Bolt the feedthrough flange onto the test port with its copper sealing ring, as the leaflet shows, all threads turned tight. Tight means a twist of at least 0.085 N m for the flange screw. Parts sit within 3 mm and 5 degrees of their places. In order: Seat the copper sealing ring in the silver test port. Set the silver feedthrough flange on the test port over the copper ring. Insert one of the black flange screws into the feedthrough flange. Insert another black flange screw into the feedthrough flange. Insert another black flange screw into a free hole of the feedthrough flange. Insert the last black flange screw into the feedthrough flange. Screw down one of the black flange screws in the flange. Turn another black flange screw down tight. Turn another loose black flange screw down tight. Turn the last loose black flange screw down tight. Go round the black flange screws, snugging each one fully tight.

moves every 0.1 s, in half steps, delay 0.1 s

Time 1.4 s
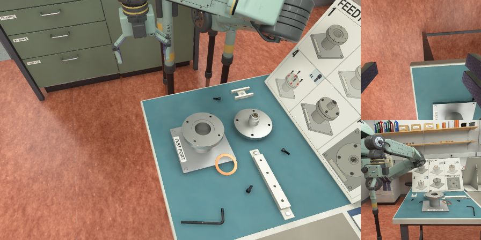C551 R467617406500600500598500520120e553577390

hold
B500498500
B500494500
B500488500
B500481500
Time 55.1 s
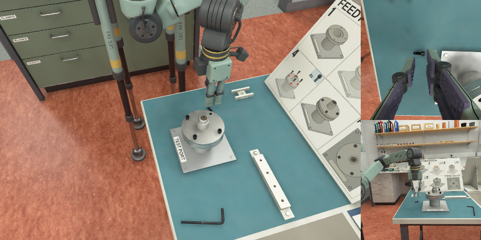C551 R515630379500600500522500403018e545579464

R502502495500598500500
R502504495500596500500e510528484
R503506492502598499500e506510488
R503508492500598500500e501500493
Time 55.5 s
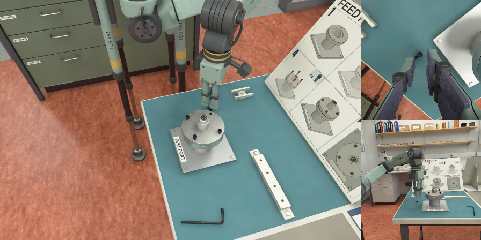C551 R515630378500600500451500413018e549589460

R502510495500594500500e501502497
R503512496499582498500e503512496
R501512497500564500500e498496501
R499514498500538500500e496488506
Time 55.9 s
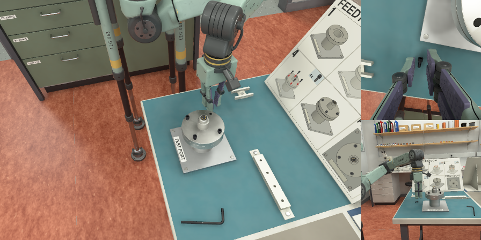C551 R516633377500600500408500461018e550590459

R500514500
hold
hold
R500500500
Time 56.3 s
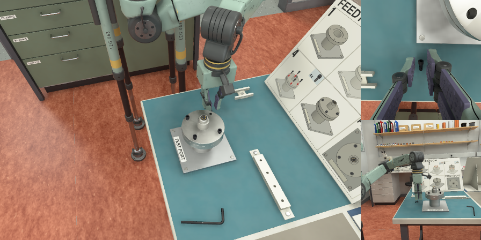C551 R516635377500600500404500471018e549589459

hold
R500502500
R500510500
R500520500500502500500
R501522502
R499520503
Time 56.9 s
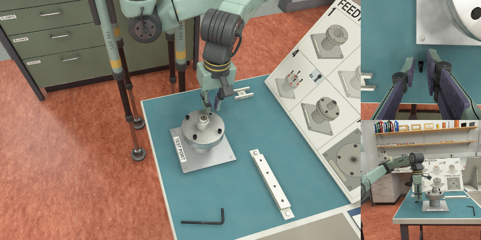C551 R516637377500600500404500471018e549590459

R500514500
R500510500
hold
R500502500
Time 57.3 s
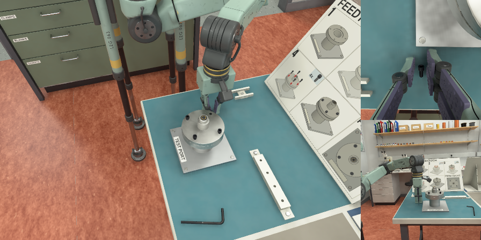C551 R516640377500600500404500472018e550591460

R500502500500500500482
hold
hold
hold
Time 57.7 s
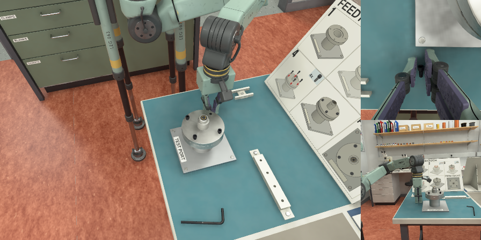C551 R516641377500600500404500472009e550592460

hold
hold
hold
hold
R500484500
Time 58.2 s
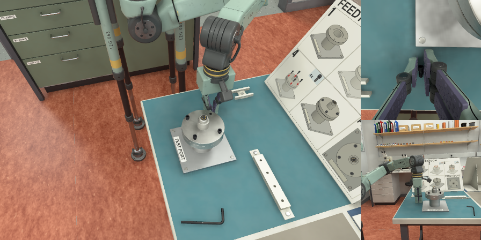C551 R516641377500600500404500472009e550592460

R499460498495502503500
R498432492479514512500
R498412486462528523500
R499420480452534525500
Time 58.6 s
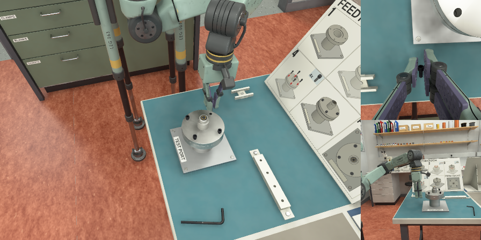C551 R515630376494599490403492479009e550591462

R499436476447534523500
R498452472445532520500
R498462472442532517500
R498470472438530514500
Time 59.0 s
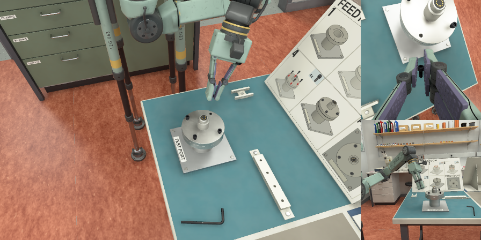C551 R515616371471586457404474511009e551608471

R498476472437528513500
R499482474436524511500
R499484474435520507500
R498490477434518505500
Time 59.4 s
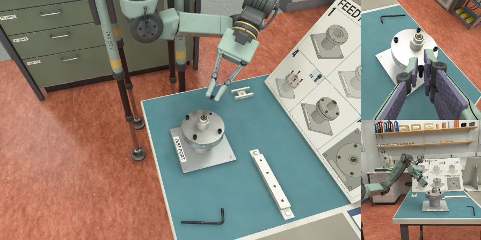C551 R514611365453555430412478542009e549636473

R499496480436514505500
R500506487448508503500
R498514492462504500500
R498518496480502501500
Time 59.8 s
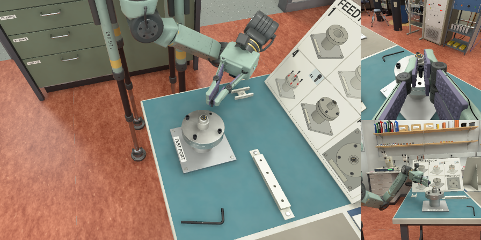C551 R514611361446520418417498555009e537665470

R500516500
R500510500
hold
hold
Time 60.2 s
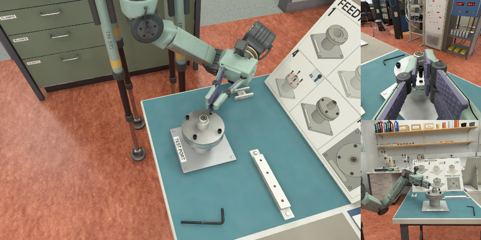C551 R514614361445515418417500556009e531673469

hold
R500502500
R500506500
R500510500
R500510500
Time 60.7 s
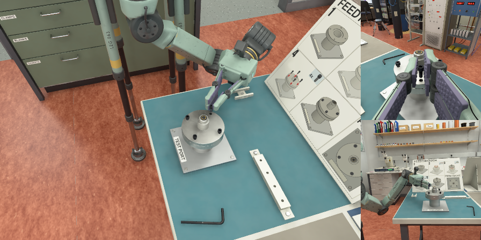C551 R514615361445515418417500556009e531673469

R500510500
R500510500
R500508500
hold
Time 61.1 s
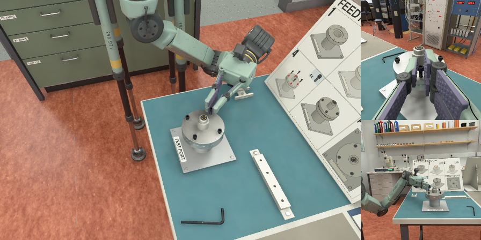C551 R514617361445515418417500556009e530675469

hold
hold
R500500500500500500510
R500500500500500500506
hold
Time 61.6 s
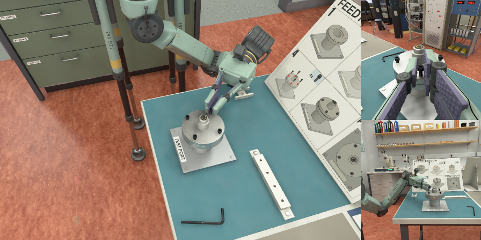C551 R514617361445516418417500556010e529675469

hold
hold
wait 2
R500482500
R500468500504500498500
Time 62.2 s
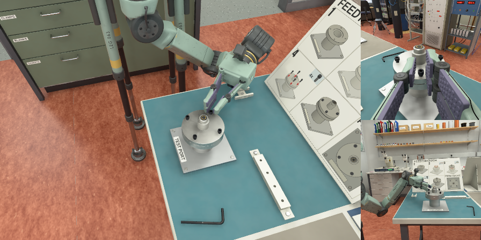C551 R514617361445516418417500556015e529675469

R500474500520500486500
R499490498537500475500
R499498498546500471500
R499502498547500468500
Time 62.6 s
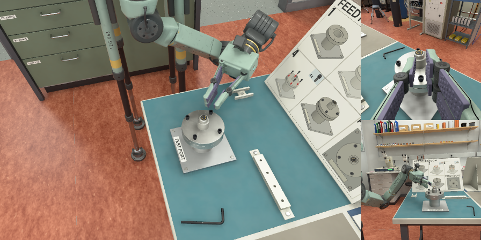C551 R514613361447533421417500556015e540660469

R496504497549500468500
R496506497549500468500
R499506498549500468500
R499504498549500468500
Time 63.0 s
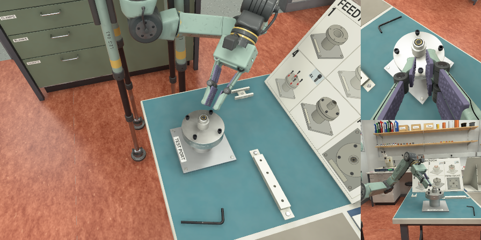C551 R513613360460570441417500556015e552629464

R499504498551500467500
R499506498549500468500
R499504498549500468500e476366441
R500506500547500468500
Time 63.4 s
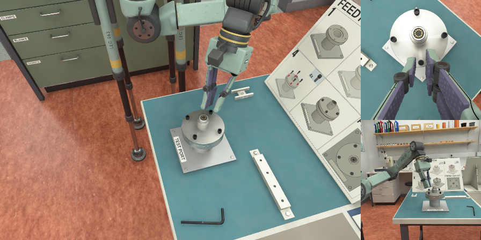C551 R513615360480594472417500556015e552602451

R501510502536498474500
R500516500523500484500e481460465
R500518500512500492500e490482485
R500514500e500502496
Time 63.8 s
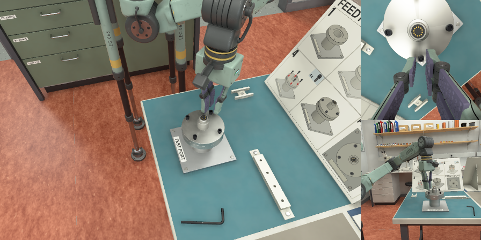C551 R513617360499600499417500556015e546583440

R500508500
R500504500
hold
hold
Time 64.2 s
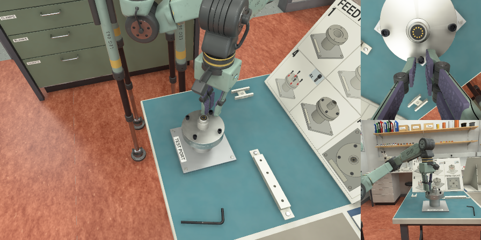C551 R513619360500600500417500556015e546584440

R498500505500500500497
R493500508500500500497
R485500492
R481500478
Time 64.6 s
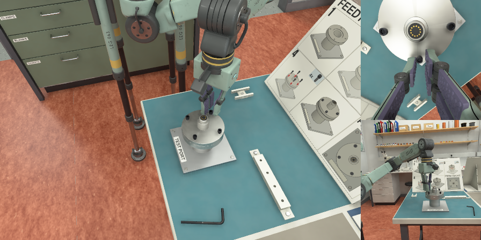C551 R513619360500600500417500555013e547584440

R496500487
R518498505
R531498523
R525500528
